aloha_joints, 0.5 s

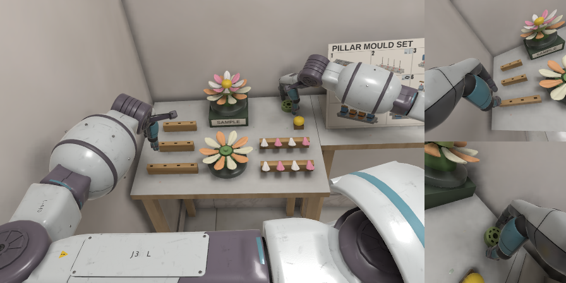R joints 66 22 -56 80 27 -68 43, 852 -51 21, 1 0 -100, 100 8 1, 46, tips 22 13 153, 22 104 155, 8 54 93. L joints 108 78 -104 106 -115 47 -141, 683 480 170, 0 0 -100, -100 0 0, 5, tips 21 -40 153, 24 -76 155, 8 -55 93. Torso joints 526. Base. Camera -100 410 928, 68 -10 -72, -25 -96 -11
[1.889, 1.366, -1.821, 1.849, -2.014, 0.817, -2.465, 0.05, 0.021, -0.040, 0.153, 0.024, -0.076, 0.155, 0.008, -0.055, 0.093, 1.155, 0.389, -0.978, 1.390, 0.463, -1.190, 0.745, 0.38, 0.022, 0.013, 0.153, 0.022, 0.104, 0.155, 0.008, 0.054, 0.093, 0.526, 0.000, 0.000, 0.000]

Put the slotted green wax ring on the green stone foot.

[1.889, 1.366, -1.821, 1.849, -2.013, 0.817, -2.465, 0.04, 0.021, -0.040, 0.153, 0.024, -0.075, 0.155, 0.008, -0.054, 0.093, 1.154, 0.389, -0.978, 1.390, 0.463, -1.190, 0.745, 0.29, 0.022, 0.020, 0.153, 0.022, 0.094, 0.155, 0.008, 0.054, 0.093, 0.526, 0.000, 0.000, 0.000]
